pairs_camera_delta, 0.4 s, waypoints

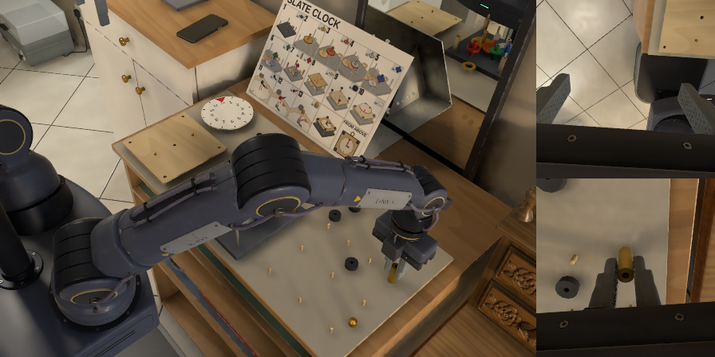R 250 178 1036, -1 70 71, 65 55 -53, 15. L -396 -379 1176, -1 70 71, 64 56 -53, 110. Base. Camera 914, 1 -70 -71

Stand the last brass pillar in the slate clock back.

R: position x=-47 y=-37 z=-21 rotation rx=+0.1 ry=+0.1 rz=-0.1 grip=-15 | L: position x=+27 y=+67 z=+10 rotation rx=+3.5 ry=+16.1 rz=+15.8 grip=-37 | base forward=+0 left=+0 turn_left=+0.0
